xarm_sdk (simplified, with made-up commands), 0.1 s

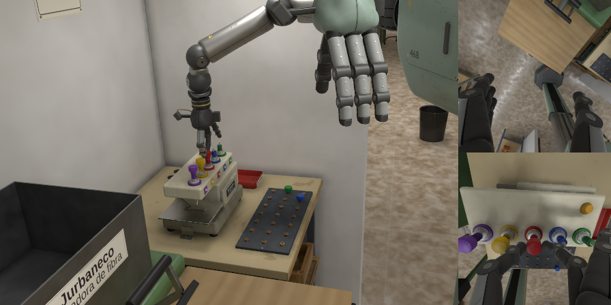R 566 -539 238, -1 -3 -100, -36 -93 3, 25, tips 0 -23 145, 23 101 130, 0 20 147, -23 103 129. L 443 301 624, 0 0 -100, 0 -100 0, 126, tips 0 76 145, 23 -74 147, 0 -74 147, -23 -74 147. Base. Camera 678 895 803, -12 -92 -37, -99 16 -7
right.set_servo_cartesian([565.7, -539.2, 237.7, 178.5, -0.1, -21.0])
right.set_gripper_position(167)
right.move_thumb(0.0, -22.6, 144.9)
right.move_index(23.0, 101.4, 130.3)
right.move_middle(0.0, 19.9, 146.7)
right.move_ring(-23.0, 102.6, 129.2)
left.set_servo_cartesian([442.7, 300.5, 623.6, -180.0, 0.1, 0.0])
left.set_gripper_position(850)
left.move_thumb(0.0, 75.7, 144.9)
left.move_index(23.0, -74.1, 146.5)
left.move_middle(0.0, -74.1, 146.5)
left.move_ring(-23.0, -74.1, 146.5)
base.move(0.0, 0.0, 0.0)

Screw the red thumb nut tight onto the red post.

right.set_servo_cartesian([565.1, -538.5, 237.8, 178.5, 0.0, -9.8])
right.set_gripper_position(134)
right.move_thumb(0.0, -23.1, 145.4)
right.move_index(23.0, 102.6, 129.4)
right.move_middle(0.0, 15.0, 146.7)
right.move_ring(-23.0, 101.7, 129.9)
left.set_servo_cartesian([442.4, 300.5, 623.7, -180.0, 0.0, 0.0])
